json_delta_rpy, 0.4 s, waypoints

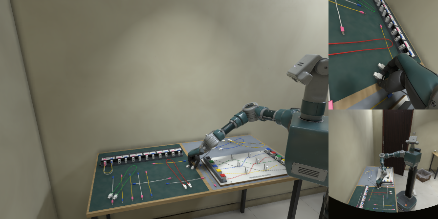R 599 -105 15, 0 1 -100, 100 2 1, 1, tips 15 36 124, 16 60 125, 6 44 67, -9 40 59, -21 40 54. Base. Camera 89 929 745, 55 -78 -29, -82 -57 -2

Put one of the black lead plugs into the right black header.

{"arm": {"position": {"x": -1.0, "y": -0.7, "z": 3.3}, "rotation": {"roll": -0.1, "pitch": 0.4, "yaw": 0.0}, "grip": 0.00, "thumb": {"thumb_x": 1.8, "thumb_y": 17.5, "thumb_z": -6.7}, "index": {"index_x": 3.7, "index_y": -18.6, "index_z": -7.7}, "middle": {"middle_x": 0.0, "middle_y": 0.0, "middle_z": -3.5}, "ring": {"ring_x": -0.5, "ring_y": 0.6, "ring_z": -2.1}, "little": {"little_x": 0.1, "little_y": 0.7, "little_z": -1.8}}}
